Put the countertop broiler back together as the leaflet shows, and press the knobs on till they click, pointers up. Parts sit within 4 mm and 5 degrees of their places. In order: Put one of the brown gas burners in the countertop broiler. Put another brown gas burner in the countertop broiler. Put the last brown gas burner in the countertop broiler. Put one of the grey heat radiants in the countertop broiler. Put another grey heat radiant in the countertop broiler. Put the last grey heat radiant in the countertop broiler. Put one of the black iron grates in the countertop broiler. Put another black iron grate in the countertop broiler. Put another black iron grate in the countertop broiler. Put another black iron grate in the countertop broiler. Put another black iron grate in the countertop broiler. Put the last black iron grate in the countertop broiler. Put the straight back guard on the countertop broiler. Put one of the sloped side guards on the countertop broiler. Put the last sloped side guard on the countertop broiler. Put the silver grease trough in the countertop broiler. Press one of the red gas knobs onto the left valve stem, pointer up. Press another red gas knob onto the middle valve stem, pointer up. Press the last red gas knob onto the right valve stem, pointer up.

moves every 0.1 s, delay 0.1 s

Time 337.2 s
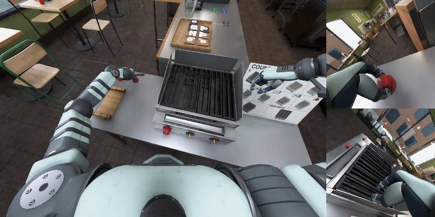C560 R596587321500600500418500558006t513526605i513553606m505537562r492534555e627556250 L454644395513597520532515406030t513482605i520441606m505439606r492466548e419597303 E500560

L499475486515510499500
L498475483515510499500
L497475479516510500500r500499499
L496474475516510500500e469499470
L496475473516509501500
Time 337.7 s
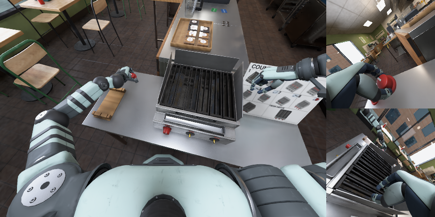C560 R596587321500600500418500558006t513526605i513553606m505537562r492534555e627556250 L454630387519588544515542410030t513482605i520441606m505439606r492464547e401596291 E500560

L496475472516509502500
L497476470516509502500
L497475468516508502500
L497476468516508503500
L497480472514507503500
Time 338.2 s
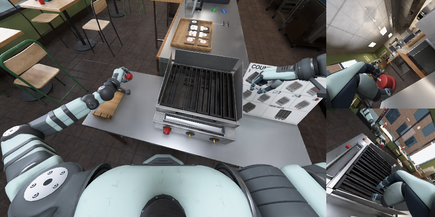C560 R596588321500600500418500558006t513526605i513553606m505537562r492534555e627556250 L452617372525573564500566425030t513482605i520441606m505439606r492464547e387593275 E500560

L497485478511505502500
L498491487506503501500
L499496494t501490498i499505499m500503499
L500498498501500500500t501492498
hold
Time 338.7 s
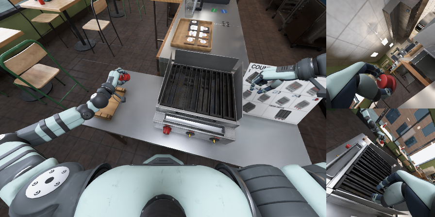C560 R596588321500600500418500558006t513526605i513553606m505537562r492534555e627556250 L451611365527564572493575435029t513482605i521440606m505441605r492464547e383591267 E500560

Lm500503499
hold
hold
B494497501
B483491501
B471484502
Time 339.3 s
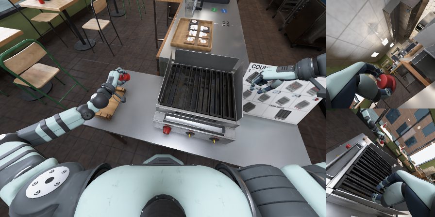C561 R596588320500600499418501558006t513526605i513553606m505537562r492534555e627556250 L451612364527565571494575434029t513482604i520440606m505441605r492464547e383591266 E500560

B461478503
B453473504
B447470504
B444468505
B445469505
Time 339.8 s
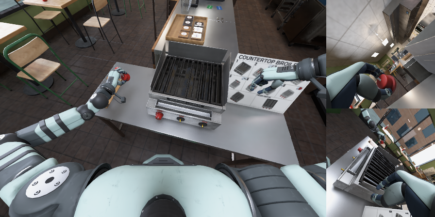C560 R596587320500600500418500558006t513526605i513553606m505537562r492534555e626557253 L451611364527564572494575435029t513482604i520440606m505441605r492464547e381591269 E500560

B447470504
B451473504
B460478503
B470483502
L497502502 B481489502
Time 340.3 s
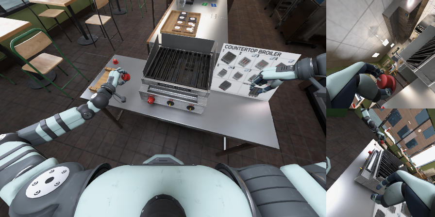C560 R596588322500600500418500558006t513526605i513553606m505537562r492534555e625556254 L451611366527564572493576435029t513482604i520440606m505441605r492464547e381591270 E500560

hold
Lt502491499
hold
hold
hold
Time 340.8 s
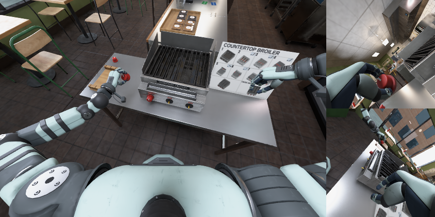C560 R596588321500600499418501558006t513526605i513553606m505537562r492534555e627556250 L451611365527564571494575434029t514482605i520440606m505441605r492464547e383591266 E500560

hold
hold
hold
hold
hold
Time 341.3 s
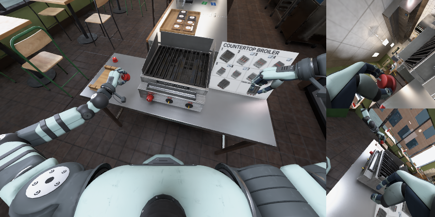C560 R596588321500600500418500558006t513526605i513553606m505537562r492534555e627556250 L451611365527564572494575435029t514482605i520440606m505441605r492464547e383591267 E500560

L501500497
L507504491503502501500
L515510484507503501500
L524517476510505502500
L530522470513506502500
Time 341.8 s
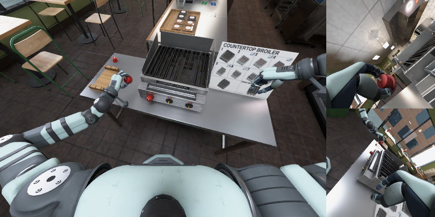C560 R596588321500600500418500558006t513526605i513553606m505537562r492534555e627556250 L455614360529560575491579440029t514482605i520440606m505441605r492464547e383594267 E500560

L533524468515506503500
L534525469515506504500t501489497e521540500
L537525471516505504500t501488497i499506498
L538524473516505504500t500492498i499505498m500502499
L539523476517505504500i499506499
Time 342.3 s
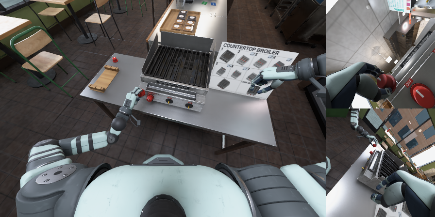C560 R596588321500600500418500558006t513526605i513553606m505537562r492534555e627556251 L475627344534538586480592467029t513481604i520440605m505440605r492464547e396616267 E500560

L539523479517504504500
L540523483517503505500
L541522486517503505500e540530502
L541520489517503504500e543528501
L539519491515502504500e545524501
